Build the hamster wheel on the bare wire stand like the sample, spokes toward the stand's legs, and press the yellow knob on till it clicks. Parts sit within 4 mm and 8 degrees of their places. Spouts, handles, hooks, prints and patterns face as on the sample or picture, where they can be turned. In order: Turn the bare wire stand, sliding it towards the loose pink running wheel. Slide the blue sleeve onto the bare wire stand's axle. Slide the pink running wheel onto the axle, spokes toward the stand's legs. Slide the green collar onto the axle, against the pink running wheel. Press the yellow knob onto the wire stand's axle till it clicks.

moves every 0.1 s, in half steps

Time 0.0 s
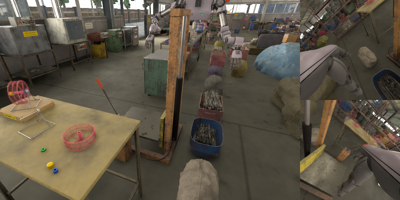C529 R503590721500600500462500408096t515488623i526605624m505606625r484606622l460602603e519518822 L683608590500600500538500593096t515512623i526395624m505394625r484394622l460398603e702557692

hold
E508510
E527533
E553567
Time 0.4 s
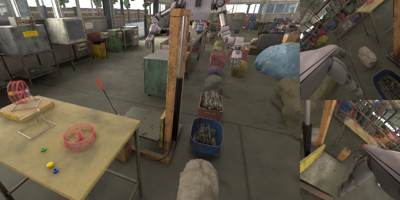C529 R503590721500600500462500408096t515488623i526605624m505606625r484606622l460602603e519518822 L683608590500600500538500593096t515512623i526395624m505394625r484394622l460398603e702557692

E578599
E596622
E602629
E596621
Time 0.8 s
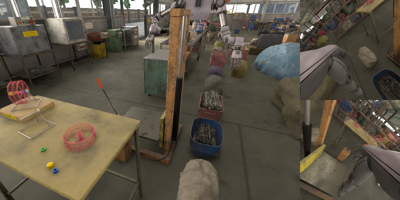C529 R503590721500600500462500408096t515488623i526605624m505606625r484606622l460602603e519518822 L683608590500600500538500593096t515512623i526395624m505394625r484394622l460398603e702557692

E577597
E549562
hold
hold
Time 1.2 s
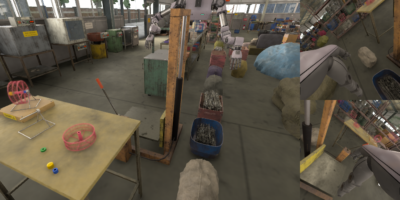C529 R503590721500600500462500408096t515488623i526605624m505606625r484606622l460602603e519518822 L683608590500600500538500593096t515512623i526395624m505394625r484394622l460398603e702557692

hold
hold
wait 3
Lm500504500
Lm500524497r501516501l501505502
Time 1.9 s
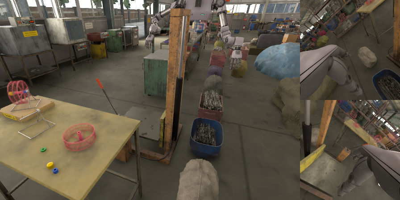C529 R503590721500600500462500408096t515488623i526605624m505606625r484606622l460602603e519518822 L683608590500600500538500593096t515512623i526395624m505397625r484394622l460398603e702557692

Lm500550480r504544492l506528506
Li500501500m500553456r505561465l512556490
Lm500532458r503545448l511556461
Lm500511475r501519459l505530454
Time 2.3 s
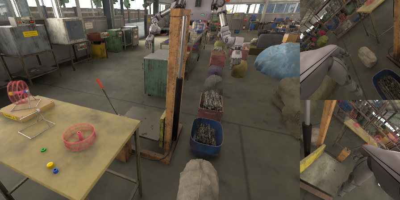C529 R503590721500600500462500408096t515488623i526605624m505606625r484606622l460602603e519518822 L683608590500600500538500593072t515512623i526396625m505455581r489460578l473462580e702557692

Li500499500l501505472
Lm500501495r500500493l500500491
L499498503t500499500i499505501l500500496
L492486533500504500500t500496501i499509501
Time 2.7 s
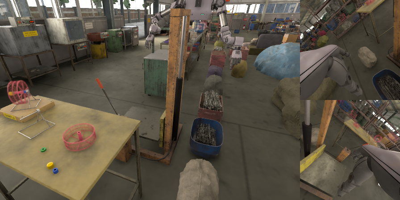C529 R503590721500600500462500408096t515488623i526605624m505606625r484606622l460602603e519518822 L683607591500600500538500593069t515511623i525399625m505456575r489460567l473463561e702558692

L482472572500508500500t500493501i499511500
L477466596500510500500t500491501i499510500l500500499
L473462602500512500500t500490500i499510500
L474460601503512501500t500489500i499510500
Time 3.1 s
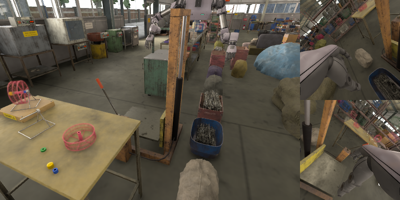C529 R503590721500600500462500408096t515488623i526605624m505606625r484606622l460602603e519518822 L678599611500600499545501589050t515500624i524413626m505456574r489460566l473462560e708564708

L475462599503510501500t500489500i499510500
L475462597503510501500t500489500i500505500
L473464598503512501500t500495500i500504500
L474462599500512500500t500496500
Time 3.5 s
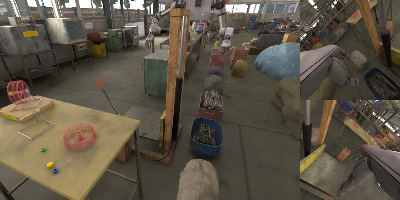C529 R503590721500600500462500408096t515488623i526605624m505606625r484606622l460602603e519518822 L672591632500600499552500585036t515489624i523421625m505456574r489460566l473462560e712567723

L475462597501512502500t500497500i500502500
L474460599503512501500
L475462597502510499500t500499500i500502500
L483476565503506501500t500492500i499510499m500500498r500499498l500500499
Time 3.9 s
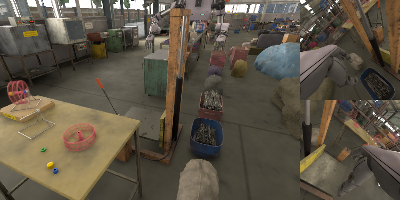C529 R503590721500600500462500408096t515488623i526605624m505606625r484606622l460602603e519518822 L667582653500600499558501581031t515486624i523423625m505456574r489460566l473462560e706569739

L494490526503504501500t500499500i500500501m500501500r500499500l500499500
Li500497500m500500501l500500501
Lm500500501r500500501l500500501
hold
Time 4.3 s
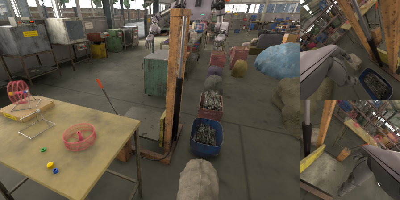C529 R503590721500600500462500408096t515488623i526605624m505606625r484606622l460602603e519518822 L667582654500600500559500581031t515485624i523422625m505457574r489460566l473462560e705569741

hold
B500499500
B498494500
B495485501
B492476501
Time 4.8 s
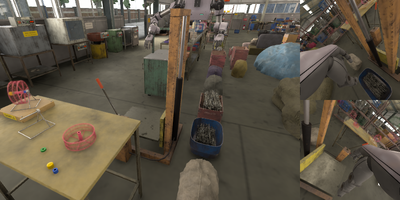C529 R500590724500600500462500407096t515488623i526605624m505606625r484606622l460602603e516518824 L664582657500600500559500581031t515485624i523422625m505457574r489460566l473462560e703569743

B490468502
B488461502
B486454503
B483448503
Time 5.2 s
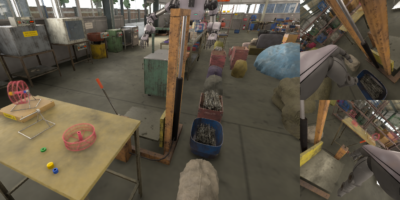C529 R486590734500600500463500407096t515488623i526605624m505606625r484606622l460602603e503518834 L650582669500600500559500581031t515485624i523422625m505457574r489460566l473462560e690569754

B482443503
B481439503
B480436503
B479436504
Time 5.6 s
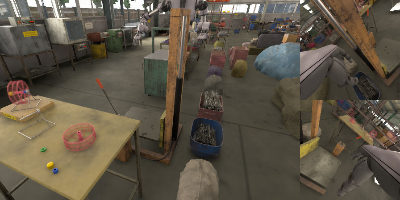C529 R464590751500600500464500407096t515488623i526605624m505606625r484606622l460602603e481518851 L629582687500600500558500582031t515485624i523422625m505457574r489460566l473462560e669569772

B479434504
B479434504
B480437503
B481439503
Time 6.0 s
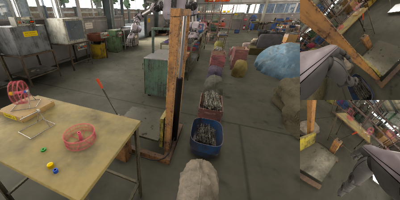C529 R442590768500600500465500406096t515488623i526605624m505606625r484606622l460602603e457518868 L607582706500600500557500582031t515485624i523422625m505457574r489460566l473462560e646569792

B482443503
B484448503
B486455503
B488462502
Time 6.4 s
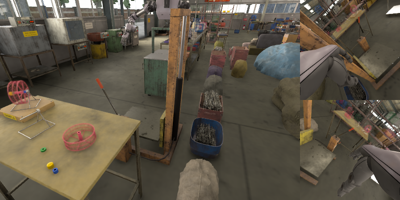C529 R423590781500600500465500406096t515488623i526605624m505606625r484606622l460602603e437518882 L589582721500600500556500583031t515485624i523422625m505457574r489460566l473462560e626569807

B490469502
B492476501
B495484501
hold
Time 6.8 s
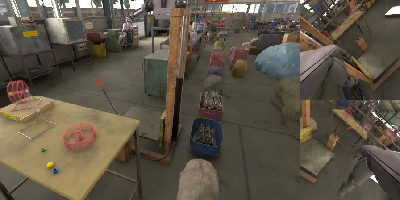C529 R416590787500600500466500406096t515488623i526605624m505606625r484606622l460602603e428518888 L582582727500600500556500583031t515485624i523422625m505457574r489460566l473462560e617569815

B504499495
B514501484
B526500471
B537500458
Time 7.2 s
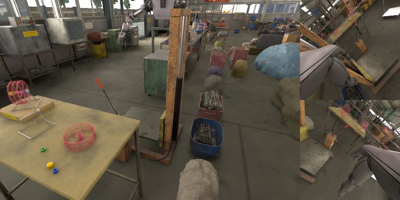C529 R411590788500600500460500408096t515488623i526605624m505606625r484606622l460602603e428518889 L573582718500600500561500579031t515485624i523422625m505457574r489460566l473462560e614569807

B547499447
B554499439
B560498432
B563498428
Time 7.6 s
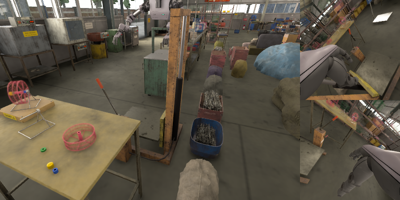C529 R394590794500600500443500418096t515488623i526605624m505606625r484606622l460602603e430518889 L539582693500600500575500566031t515485624i523422625m505457574r489460566l473462560e598569775

B564498426
B563498428
B562497429
B556498436
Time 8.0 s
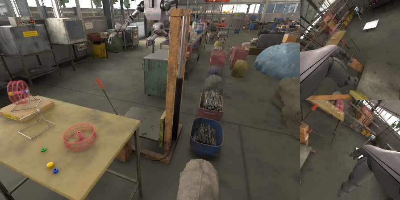C529 R376590804500600499426500432096t515488623i526605624m505606625r484606622l460602603e433518889 L496582674500600500588500548031t515485624i523422625m505457574r489460566l473462560e571569740

B548499445
B540500454
B529500466
B518500479
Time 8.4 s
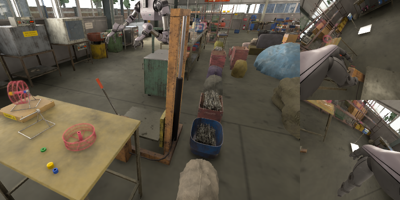C529 R367590812500600499418500442096t515488623i526605624m505606625r484606622l460602603e435518889 L470582668500600500593500536031t515485624i523422625m505457574r489460566l473462560e550569721

hold
B502502499
B504505499
B509510497
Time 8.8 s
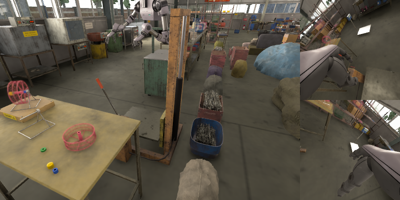C529 R367590811500600500418500443096t515488623i526605624m505606625r484606622l460602603e435518888 L468582666500600500593500535031t515485624i523422625m505457574r489460566l473462560e548569719

B513514496
B516517495
B520521493
B523525492
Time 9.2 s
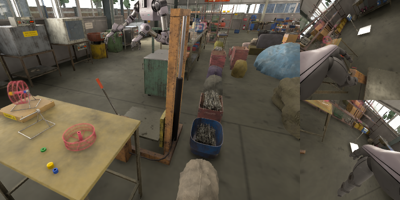C529 R366590802500600500417500444096t515488623i526605624m505606625r484606622l460602603e435518879 L465582656500600500594500534031t515485624i523422625m505457574r489460566l473462560e546569708

B525528492
B528532491
B532534489
B534537488
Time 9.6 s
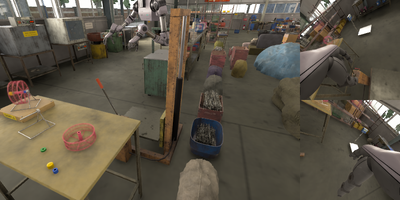C529 R365590788500600500415500447096t515488623i526605624m505606625r484606622l460602603e436518863 L459582638500600500595500531031t515485624i523422625m505457574r489460566l473462560e541569689

B537540488
B540543487
B542545486
B544548485
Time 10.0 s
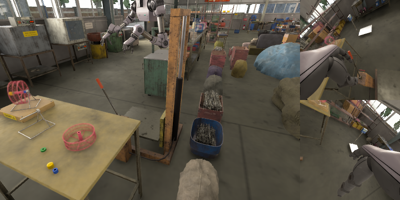C529 R361590767500600500413500451096t515488623i526605624m505606625r484606622l460602603e436518841 L449582614500600500596500527031t515485624i523422625m505457574r489460566l473462560e534569663

B544549485
B546550485
B547550485
B548552484
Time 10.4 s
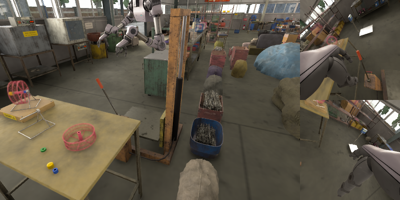C529 R357590744500600500411500455096t515488623i526605624m505606625r484606622l460602603e435518815 L437582587500600500597500523031t515485624i523422625m505457574r489460566l473462560e525569632

B549554483
B550554483
B550553484
B550554484
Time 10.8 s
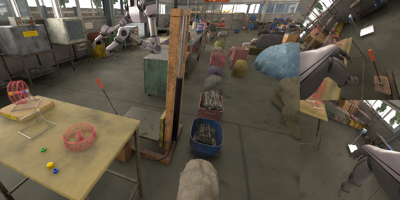C529 R351590720500600500409500459096t515488623i526605624m505606625r484606622l460602603e432518786 L423582559500600500598500517031t515485624i523422625m505457574r489460566l473462560e513569599

B550554483
B549553484
B549552484
B548552484
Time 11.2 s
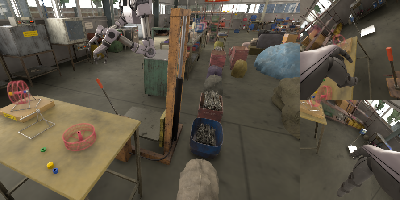C529 R344590696500600499407500464096t515488623i526605624m505606625r484606622l460602603e428518758 L408582531500600500599500513031t515485624i523422625m505457574r489460566l473462560e499569567

B545549485
B544548485
B543546486
B541544486
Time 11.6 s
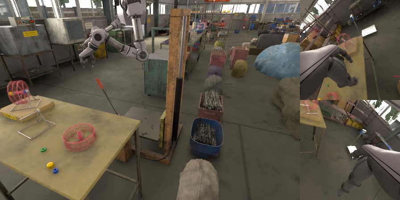C529 R336590675500600499405500468096t515488623i526605624m505606625r484606622l460602603e424518733 L393582508500600500600500508031t515485624i523422625m505457574r489460566l473462560e486569539

B538541487
B535539488
B532536490
B530533490
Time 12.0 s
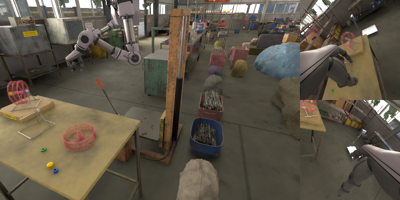C529 R330590660500600500404500471096t515488623i526605624m505606625r484606622l460602603e419518713 L381582490500600500600500505031t515485624i523422625m505457574r489460566l473462560e474569517

B527530491
B524526492
B521522493
B517518494
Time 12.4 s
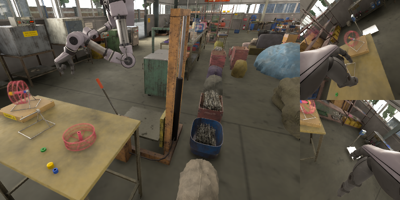C529 R325590649500600500403500474096t515488623i526605624m505606625r484606622l460602603e415518700 L372582478500600500600500502031t515485624i523422625m505457574r489460566l473462560e465569502

B513515495
B510511497
B507508498
hold
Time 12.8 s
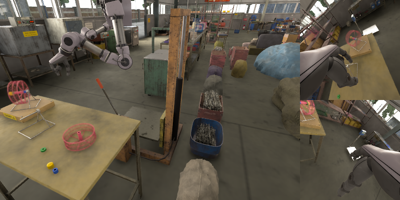C529 R323590645500600500403500475096t515488623i526605624m505606625r484606622l460602603e413518694 L368582474500600500600500501031t515485624i523422625m505457574r489460566l473462560e461569496

hold
hold
hold
hold
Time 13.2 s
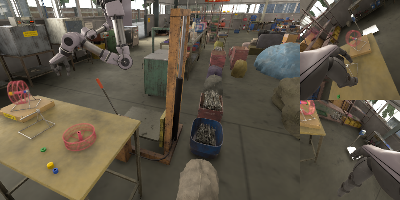C529 R323590645500600500403500475096t515488623i526605624m505606625r484606622l460602603e414518694 L369582474500600500600500501031t515485624i523422625m505457574r489460566l473462560e461569496

hold
R500502500 L500502500
R500510500e500510500 L500510500e500510500
R500524500e498520501 L500524500e500524500
R500536500e500538500 L500536500e500536500
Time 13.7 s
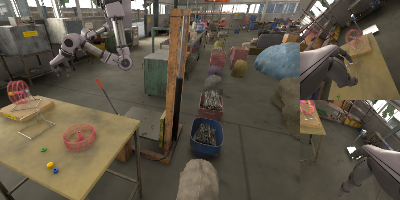C529 R323593645500600500403500475096t515488623i526605624m505606625r484606622l460602603e414521693 L369585474500600500600500501031t515485624i523422625m505457574r489460566l473462560e461572496

R501546498e511562490 L500546500e501540502
R501550498e514572487 L500550500e503540503
R500544500e506554493 L500542500e502540501
R498538501e500540500 L500538500e500540500
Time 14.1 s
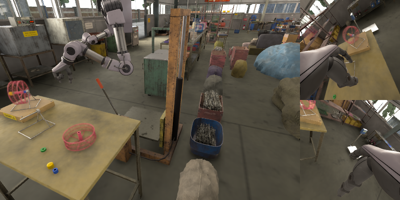C529 R324603645500600500403500475096t515488623i526605624m505606625r484606622l460602603e416534691 L369595474500600500600500501031t515485624i523422625m505457574r489460566l473462560e462580496

R498540499e501544498 L500540500e500540500
R501542498e500542500 L500540500e500542500
R500542500e499538502 L500540500e500542500
R500540500e499538502 L500540500e500540500
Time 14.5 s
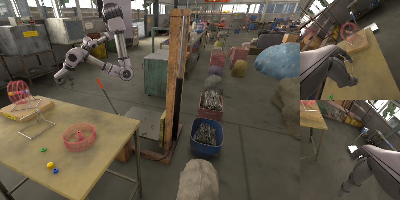C529 R323612645500600500403500475096t515488623i526605624m505606625r484606622l460602603e416543691 L369604474500600500600500501031t515485624i523422625m505457574r489460566l473462560e462590496

R500538500e499536502 L500540500e500540500
R500538500e499538502 L500540500e500540500
R500534500e492524506 L500534500e497540497
R500522500e483498516 L500520500e495534495
